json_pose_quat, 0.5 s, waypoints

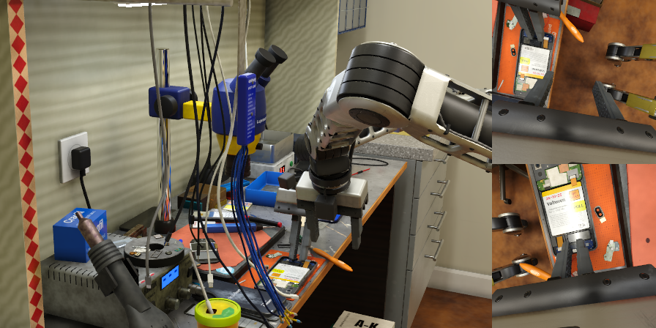R 502 -27 25, -1 37 -93, 100 0 -1, 10. L 409 54 105, 0 -37 -93, -100 1 0, 64. Camera 119 1156 552, 37 -89 -27, -92 -39 2
{"right": {"position": [0.502, -0.027, 0.025], "rotation": [0.138, -0.694, -0.694, -0.131], "gripper": 0.010}, "left": {"position": [0.409, 0.054, 0.105], "rotation": [0.135, 0.692, -0.697, 0.133], "gripper": 0.064}}

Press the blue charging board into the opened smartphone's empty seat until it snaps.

{"right": {"position": [0.475, -0.050, 0.077]}}
